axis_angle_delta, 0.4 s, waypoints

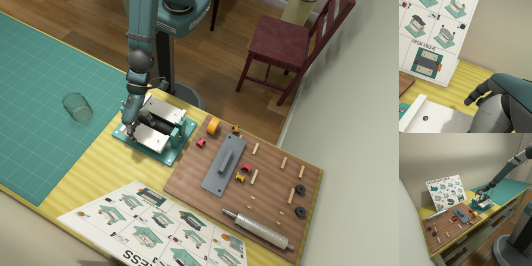R 244 -553 94, 36 -8 -93, -18 -98 2, 47, tips 16 3 125, 15 87 126, 6 44 66. Base. Camera 527 -803 790, -14 44 -89, 88 47 9

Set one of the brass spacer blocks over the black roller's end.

position: 0.1 0.0 0.2; gripper: 4.8; thumb: -0.1 0.0 0.0; index: 0.0 0.2 0.0; middle: 0.0 0.0 0.8
base: 0.0 0.0 0.0
